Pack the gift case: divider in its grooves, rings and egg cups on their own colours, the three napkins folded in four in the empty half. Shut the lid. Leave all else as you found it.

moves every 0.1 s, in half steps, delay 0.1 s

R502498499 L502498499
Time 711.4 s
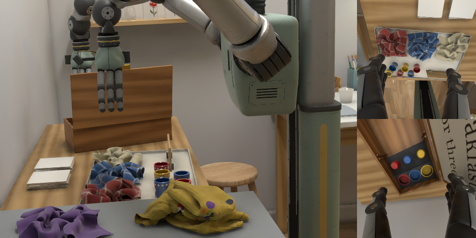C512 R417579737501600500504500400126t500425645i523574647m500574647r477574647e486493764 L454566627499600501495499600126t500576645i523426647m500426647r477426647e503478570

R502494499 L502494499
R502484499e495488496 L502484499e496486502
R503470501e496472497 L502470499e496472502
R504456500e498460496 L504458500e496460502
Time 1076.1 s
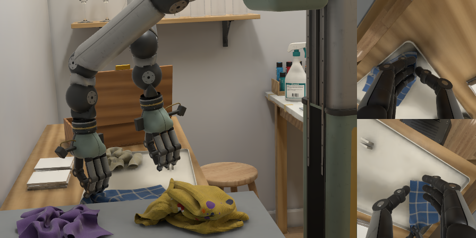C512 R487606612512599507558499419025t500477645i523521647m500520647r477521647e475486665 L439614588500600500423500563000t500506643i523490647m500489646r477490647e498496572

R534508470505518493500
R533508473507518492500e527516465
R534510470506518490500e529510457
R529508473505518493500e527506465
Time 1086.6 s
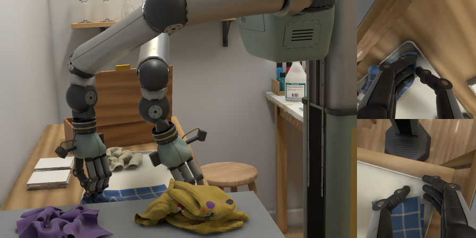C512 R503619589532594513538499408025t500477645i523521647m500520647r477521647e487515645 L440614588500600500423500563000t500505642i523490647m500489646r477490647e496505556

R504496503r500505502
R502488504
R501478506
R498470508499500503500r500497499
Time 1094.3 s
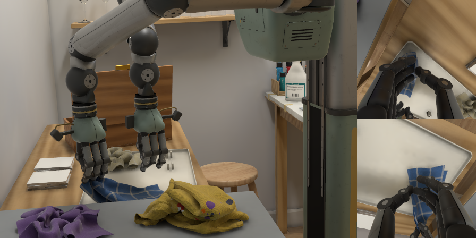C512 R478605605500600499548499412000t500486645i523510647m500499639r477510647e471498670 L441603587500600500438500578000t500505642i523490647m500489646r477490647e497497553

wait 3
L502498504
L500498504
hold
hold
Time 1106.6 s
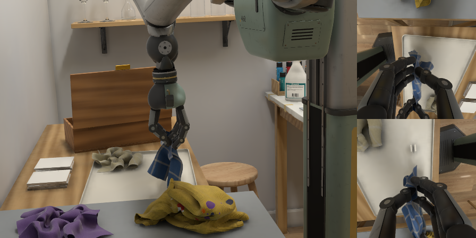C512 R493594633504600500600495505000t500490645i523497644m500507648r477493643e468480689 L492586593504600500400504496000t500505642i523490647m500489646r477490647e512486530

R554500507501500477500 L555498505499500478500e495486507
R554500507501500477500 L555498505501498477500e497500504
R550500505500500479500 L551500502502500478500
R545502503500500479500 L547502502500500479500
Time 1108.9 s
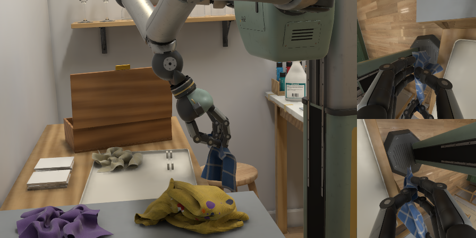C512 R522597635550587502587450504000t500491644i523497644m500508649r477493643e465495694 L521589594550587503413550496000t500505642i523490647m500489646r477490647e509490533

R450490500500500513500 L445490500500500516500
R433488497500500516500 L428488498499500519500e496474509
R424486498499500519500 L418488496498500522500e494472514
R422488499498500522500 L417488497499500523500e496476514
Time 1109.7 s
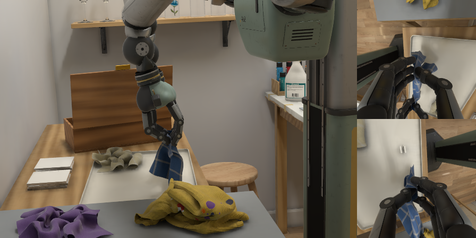C512 R491593633526597501596474505000t500491644i523497644m500508649r477493643e466483696 L488585592524597501403524496000t500505642i523490647m500489646r477490647e508482537

R421498497499500519500 L415498498499500519500
R421498497501500518500 L415498498499500519500
R421498497500500516500 L417500497499500519500e487494523
R418496496498500517500 L414500496500500521500
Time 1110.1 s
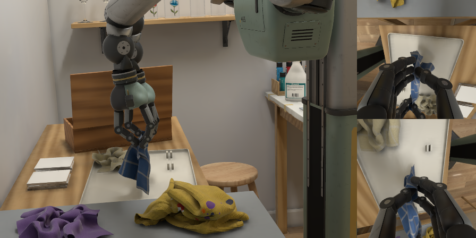C512 R473593632513599501599487505000t500491644i523497644m500508649r477493643e467479694 L469585592511599501401511496000t500505642i523490647m500489646r477490647e505481541

R419498498499500519500 L412498497500500521500
R422498499499500519500 L417500497499500519500
R423498496501500518500 L423502496498500517500
R424500498500500516500 L430504497500500516500
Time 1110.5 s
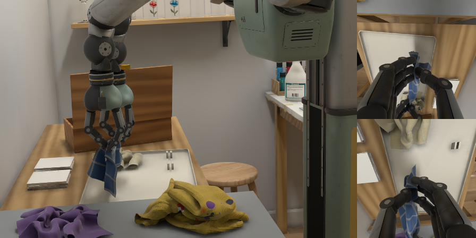C512 R455593632501600500600499505000t500491644i523497644m500508649r477493643e468479693 L449585591497600500400497495000t500505642i523490647m500489646r477490647e502481546

R433504497499500514500e500504484 L438508499499500514500
R440506498498500513500 L447512499499500512500
R447508499499500512500 L457516500500500509500
R454512500500500509500 L465518498498500510500
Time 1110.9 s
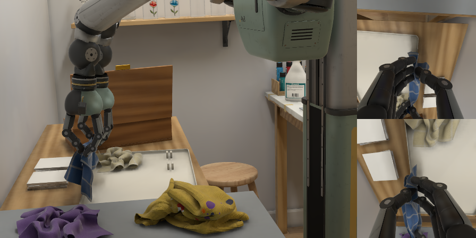C512 R440595631491600499599509505000t500491644i523497644m500508649r477493643e468479690 L436588590489599500401489495000t500505642i523490647m500489646r477490647e499484551

R465516498500500509500 L482522501498500510500
R477520499498500510500e496526493 L500526500500500509500
R493522499498500510500e494534506 L513526500501500511500
R504526500498500510500e494534506 L521526500499500512500
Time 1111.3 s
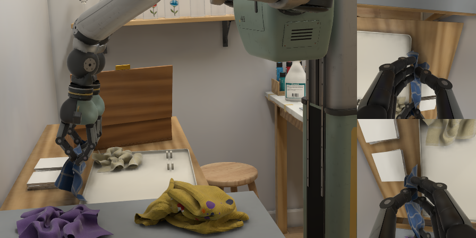C512 R432599630485599499599515505000t500491644i523497644m500508649r477493643e467483688 L432593590482598499402482496000t500505642i523490647m500489646r477490647e498488552

R514526501500500509500e495534507 L529522503498500510500
R522524502500500509500e496532509 L536516503500500509500
R527518504498502510500e497524511 L539514502500500509500
R533514503498500510500 L539512502500500509500
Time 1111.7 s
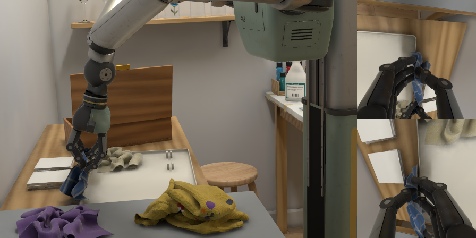C512 R435604631478598499597522505000t500491644i523497644m500508649r477493643e466490690 L438598590475597499403475495000t500505642i523490647m500489646r477490647e501490546

R538512502499500512500 L540512503499500507500
R540512503501500511500 L542514502499500507500e509504484
R539510502500500509500 L542514502500500509500e509504484
R539510502500500509500 L544512501500500509500
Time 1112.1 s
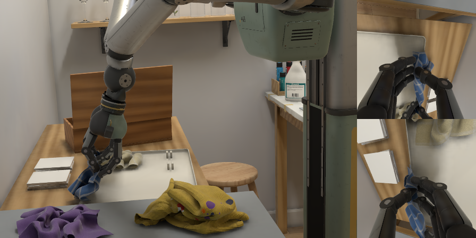C512 R443607631471596499595529505000t500491644i523497644m500508649r477493643e466492691 L447601591469595498405469496000t500505642i523490647m500489646r477490647e503491541

R543508504498500510500 L547510502499500507500
R545508503498500510500 L547510502499500507500
R543508504500500509500 L548510504500500509500
R544508501500500509500 L546512505500500509500
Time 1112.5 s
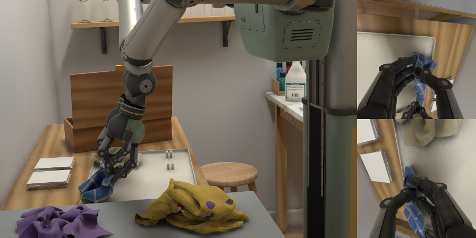C512 R452609631464593498593536505000t500491644i523497644m500508649r477493643e466493689 L456604591464593498407464495000t500505642i523490647m500489646r477490647e506492537

R544506501500500509500 L545510503498500510500
R545506503500500509500 L545510503498500510500e508524485
R545506503498500510500 L548510504500500509500e516536475
R543508504498500510500 L547510502500500509500e516532480
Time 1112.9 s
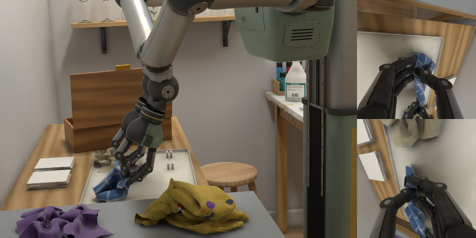C512 R461611632458591498591542505000t500491644i523497644m500508649r477493643e467496684 L465606592457590498410457496000t500505642i523490647m500489646r477490647e508496534

R545506503500500509500 L545510503498500510500
R544504501500500509500e509512457 L543508504498500510500
R545504503498500510500e517504448 L546510505500502509500e517532484
R545504503498502510500e519508442 L546508505500502509500e524542478
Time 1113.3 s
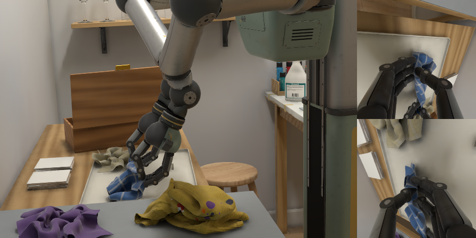C512 R470612632452588497587548504000t500491644i523497644m500508649r477493643e468499676 L475609592451587498413451496000t500505642i523490647m500489646r477490647e510501531

R542504502501502511500 L547508502500500509500e520540482
R540506503500500509500 L544508501498500508500e511530492
R531504504499500507500 L534508504499500507500e509518495
R522500502 L522504507e508510498
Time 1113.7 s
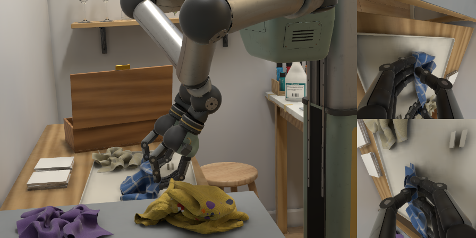C512 R478613632446584497584554504000t500491644i523497644m500508649r477493643e473502665 L484611592446584498416446496000t500505642i523490647m500489646r477490647e514509527

R513502502501500502500 L513502502499500503500
R504500503501500502500
hold
hold
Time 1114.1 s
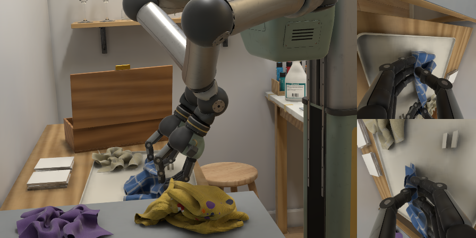C512 R480614633444583497583556504000t500491644i523497644m500508649r477493643e475504661 L486612592444583498417444496000t500505642i523490647m500489646r477490647e515511526

hold
hold
L500498504
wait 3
Lt500509501i500496499m500495500r500496499
hold
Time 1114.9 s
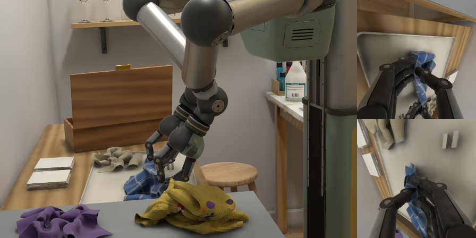C512 R480613633444583497583556504000t500491644i523497644m500508649r477493643e475504661 L486612592444583498417444496000t500505642i523490647m500489646r477490647e515511527

Lt500510502m500494500
Lt500511502i500495500m500494501r500495500
Lt500511502i500494500m500493501r500495500
Lt500511501i500494501m500493501r500494500
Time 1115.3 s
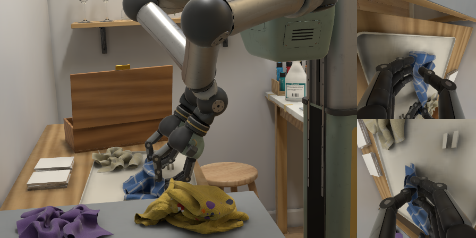C512 R480613633444583497583556504000t500491644i523497644m500508649r477493643e475504661 L486612592444583498417444496013t500514644i523486646m500483646r477486646e515511527

Lt500509501i500493501r500494500
Li500494501r500494500
Lm500498500r500495501
hold
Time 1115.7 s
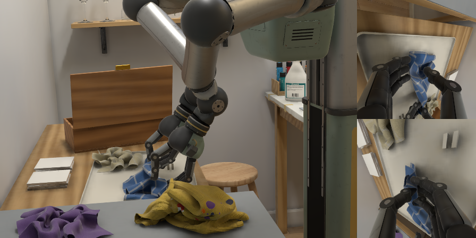C512 R480613633444583497583556504000t500491644i523497644m500508649r477493643e475504661 L486612592444583498417444496030t500525645i523478647m500477647r477479646e515511527

Lr500498500
Li500499500r500499500
hold
L505494502499500498500
L512490501500500496500
L521486500501500493500
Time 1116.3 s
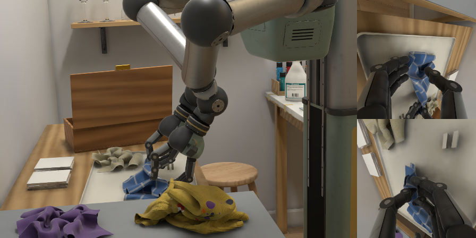C512 R480613633444583497583556504000t500491644i523497644m500508649r477493643e475504661 L486611592445583497417444497033t500526645i523476647m500476647r477476647e515511527

L525482500501500493500
L521480500500500491500
L513482500501498488500
L504484500500498487500
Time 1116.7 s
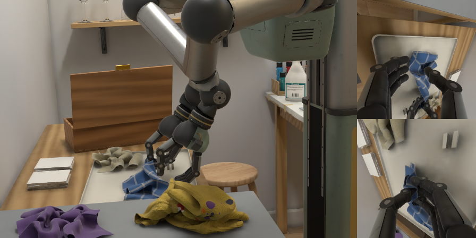C512 R480613633444583497583556504000t500491644i523497644m500508649r477493643e475504661 L491608592450586498414449496033t500526645i523476647m500475647r477476647e515509526

L499484498499500485500
L496484497500500487500
L496484497500500487500
L496484500501500486500
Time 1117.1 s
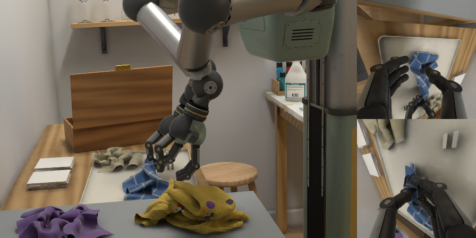C512 R480614633444583497583556504000t500491644i523497644m500508649r477493643e475504661 L491605591459591498409459496033t500526645i523476647m500475647r477476647e514504526

L496484500500500484500
L495486498499500485500
L496486500499500485500
L496484500501500486500
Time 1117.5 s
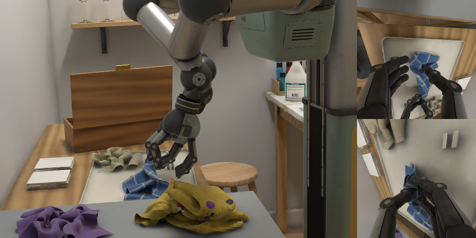C512 R480613633444583497583556504000t500491644i523497644m500508649r477493643e475504661 L490602590469595498405469496033t500526645i523476647m500475647r477476647e514500526

L496484497501500486500
L496484497500500487500
L495486498500500487500
L496488502501500488500
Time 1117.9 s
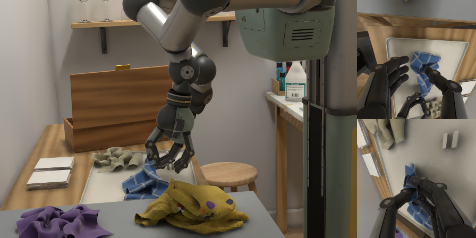C512 R480613632444583497583556504000t500491644i523497644m500508649r477493643e475504661 L489599590479598499402479496033t500526645i523476647m500475647r477476647e514496526

L498490501500500491500
hold
hold
hold
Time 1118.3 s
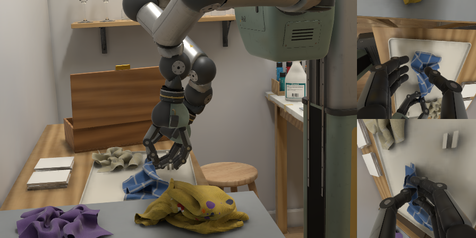C512 R480613633444583497583556504000t500491644i523497644m500508649r477493643e475504661 L488597590486599499401486496033t500526645i523476647m500475647r477476647e514494526

Rt500511494i500502500m500488494r500502500
Rt500499498i500513502m500501497r500515503
Rt500485501i500521503m500514499r500527504
Rt500479501i500524502m500519498r500531503
Rt500480501i500519501m500519499r500523501
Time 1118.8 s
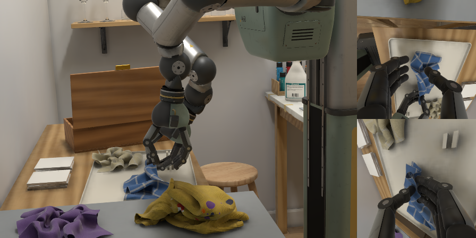C512 R480613633444583497583556504010t500486644i523510646m500514647r477510646e475504661 L488597590486599499401486496033t500526645i523476647m500475647r477476647e514494526

Rt500488501i500514501m500511500r500514500
Rr500506500
Rt500498500
Ri500502500
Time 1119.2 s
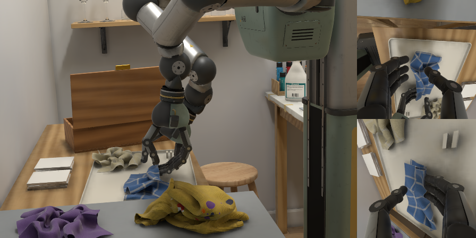C512 R480613633444583497583556504040t500471645i523527647m500528647r477528647e475504661 L488597590486599499401486496033t500526645i523476647m500475647r477476647e514494526

hold
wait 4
R504496503
R508496502499500498500e501490497
R511494503498500496500e503478494
